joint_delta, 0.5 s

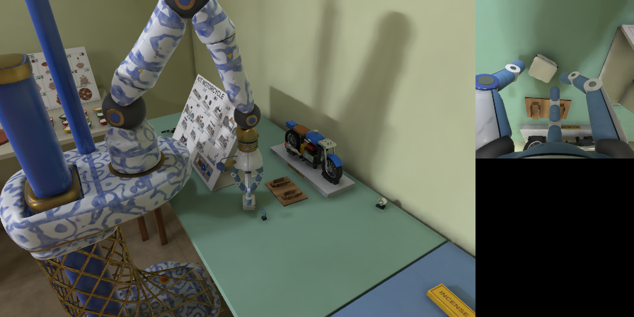R joints 39 31 11 134 -19 17 -71, 347 -154 55, 0 0 -100, 49 87 1, 47, tips 0 -60 146, 15 9 146, -15 9 147. Torso joints 574. Base. Camera -49 -832 674, 40 74 -54, 87 -49 -3

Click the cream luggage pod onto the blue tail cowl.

R460554459489479454524501t500499500i500500500m500500500 B500500500
